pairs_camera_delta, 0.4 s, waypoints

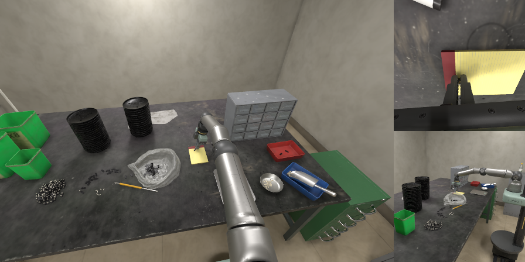R 2 104 1072, -24 79 57, 25 61 -75, 4. Base. Camera 789, 0 -77 -64

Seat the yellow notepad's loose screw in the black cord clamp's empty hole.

position x=+0 y=-5 z=-4 grip=-4
